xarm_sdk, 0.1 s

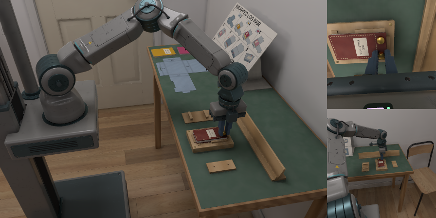R 608 -210 52, 1 0 -100, 100 2 1, 13. Base. Camera 252 -886 715, 16 78 -61, 98 -20 0
arm.set_servo_cartesian([607.5, -209.5, 52.2, 179.4, 0.2, 91.3])
arm.set_gripper_position(100)
base.move(0.0, 0.0, 0.0)

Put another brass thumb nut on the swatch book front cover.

arm.set_servo_cartesian([607.6, -209.0, 49.7, 179.4, 0.2, 79.9])
arm.set_gripper_position(0)
